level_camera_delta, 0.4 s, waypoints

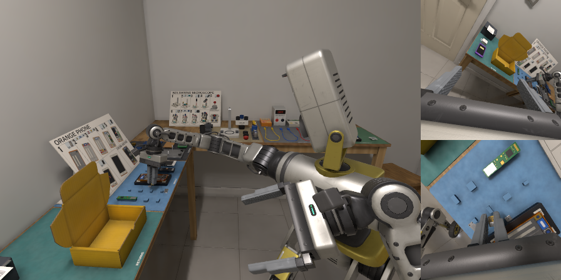R -254 493 869, -11 98 -19, -87 0 50, 12. L 68 288 330, -88 42 21, 1 -43 90, 110. Camera 1322, -1 34 94, 100 2 0

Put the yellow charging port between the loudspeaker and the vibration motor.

R510497531486551514497 L500500500
